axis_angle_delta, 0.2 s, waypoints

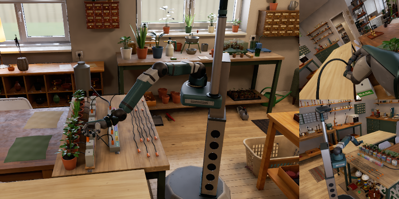R 567 683 185, 2 95 -31, 100 0 5, 0, tips 17 37 106, 19 52 108, 6 45 63. Base. Camera -10 1789 909, 20 -90 -39, -98 -22 1

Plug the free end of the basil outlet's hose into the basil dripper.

position: 0.1 0.0 -3.1; rotation: 0.84 0.51 -0.21 4.8; thumb: 0.2 1.6 -0.9; index: 0.3 -1.5 -1.0; middle: 0.0 0.0 -0.1
base: 0.0 0.0 0.0
